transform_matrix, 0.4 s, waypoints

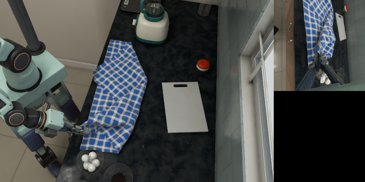R 382 21 76, 42 56 -72, 47 54 70, 2. Camera 818 -171 1029, -36 42 -83, 73 68 3
matrix: -0.779 0.468 0.418 0.382 0.627 0.545 0.557 0.021 0.033 0.696 -0.717 0.076; gripper: 0.002

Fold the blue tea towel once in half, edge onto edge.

matrix: -0.777 0.470 0.419 0.381 0.629 0.548 0.552 0.011 0.030 0.692 -0.721 0.060; gripper: 0.000
